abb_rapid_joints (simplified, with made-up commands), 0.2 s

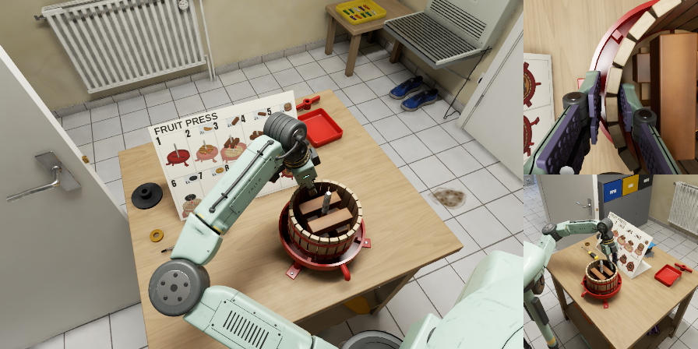R joints -21 98 69 108 -114 -91 29, 558 -312 149, -16 -26 -95, -86 51 0, 19. Torso joints 589. Base. Camera 312 127 857, 42 -44 -80, -76 -65 -4
MoveAbsJ [-20.8,98.3,69.5,108.1,-113.7,-91.0,28.6], v10, fine, tool0;
g_MoveTo 18.8;
Set_torso [588.9];
Set_base [0.0,0.0,0.0];

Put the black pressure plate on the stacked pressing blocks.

MoveAbsJ [-20.0,100.5,66.8,105.7,-116.1,-93.3,28.3], v150, fine, tool0;
g_MoveTo 58.8;
Set_base [-0.1,-0.1,0.0];
